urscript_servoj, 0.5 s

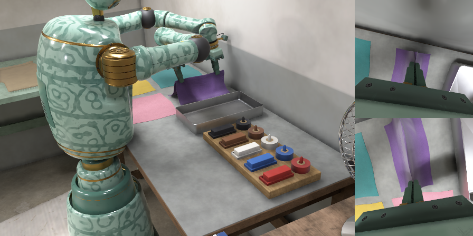R joints 98 -10 -94 85 106 -108 132, 445 131 93, 26 -1 -97, -1 -100 0, 2. L joints 104 23 -101 75 -119 88 -153, 627 128 91, 18 -1 -98, -1 -100 1, 2. Torso joints 254. Base. Camera -169 -1291 689, 34 83 -45, 91 -41 -8
servoj([1.7053, -0.1806, -1.6330, 1.4908, 1.8518, -1.8814, 2.2957]) # right
rq_move(250) # right
servoj([1.8132, 0.3946, -1.7681, 1.3063, -2.0726, 1.5360, -2.6699]) # left
rq_move(250) # left
set_torso([0.254])
set_base([0.000, 0.000, 0.0000])

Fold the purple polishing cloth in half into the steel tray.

servoj([1.8143, -0.1832, -1.5919, 1.5306, 1.9870, -1.9363, 2.3521]) # right
rq_move(252) # right
servoj([1.8862, 0.4276, -1.7307, 1.3814, -2.0763, 1.6420, -2.6839]) # left
set_torso([0.255])
set_base([0.000, 0.000, -0.0003])
